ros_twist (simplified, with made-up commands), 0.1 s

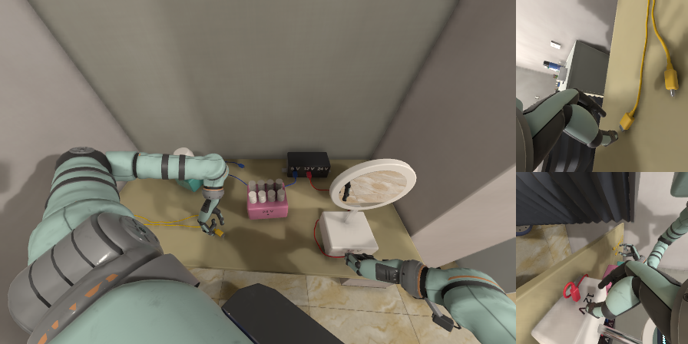R 370 -57 881, 55 35 -76, -54 84 0, 19, tips 13 18 105, 13 61 105, 5 37 62. L 226 332 851, 0 -36 -93, 100 -1 0, 18, tips 13 -18 104, 13 -61 106, 6 -37 62. Base. Head 35 42. Camera 117 49 1385, 53 43 -73, 57 -82 -6

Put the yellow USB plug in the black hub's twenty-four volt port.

right_twist: {linear: {x: 0.000, y: 0.000, z: 0.000}, angular: {x: 0.00, y: 0.00, z: 0.00}}
right_gripper: {position: 0.018}
right_thumb: {thumb_x: 0.000, thumb_y: 0.000, thumb_z: 0.000}
right_index: {index_x: 0.000, index_y: 0.000, index_z: 0.000}
right_middle: {middle_x: 0.000, middle_y: 0.000, middle_z: 0.000}
left_twist: {linear: {x: 0.006, y: 0.012, z: -0.119}, angular: {x: 0.00, y: 0.00, z: 0.00}}
left_gripper: {position: 0.018}
left_thumb: {thumb_x: 0.000, thumb_y: 0.000, thumb_z: 0.000}
left_index: {index_x: 0.000, index_y: 0.000, index_z: 0.000}
left_middle: {middle_x: 0.000, middle_y: 0.000, middle_z: 0.000}
cmd_vel: {linear: {x: 0.000, y: 0.000}, angular: {z: 0.00}}
head: {pan: 0.00, tilt: 0.00}
